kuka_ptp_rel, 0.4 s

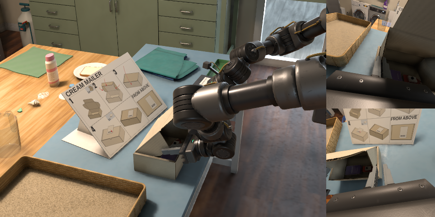R joints 43 35 -67 111 -35 -65 98, 562 -153 165, 69 14 -71, 20 -98 -1, 16. L joints 69 5 -134 91 -25 -91 162, 571 98 113, 94 9 -34, 10 -100 1, 2. Torso joints 882. Base. Camera 102 1126 982, 36 -77 -53, -91 -41 -1

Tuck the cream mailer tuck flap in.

R: PTP_REL {A1 7.26, A2 2.66, A3 7.63, A4 3.61, A5 -21.97, A6 15.94, A7 5.86}
R: GRIP(0.1)
L: GRIP(0.5)
